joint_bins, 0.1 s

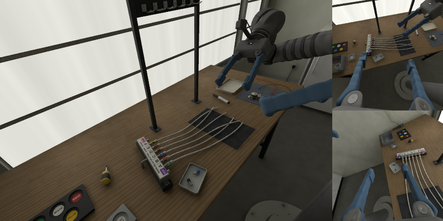R joints 49 48 -32 134 -131 84 1, 480 -81 334, 45 69 -57, 74 -64 -19, 86. L joints 68 54 -27 142 -123 109 -13, 403 139 413, 47 -53 -70, -82 -55 -13, 124. Camera 562 420 584, 24 -77 -59, -97 -22 -11

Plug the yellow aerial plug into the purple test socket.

130 124 120 116 125 126 121 153 128 128 128 128 128 128 128 255
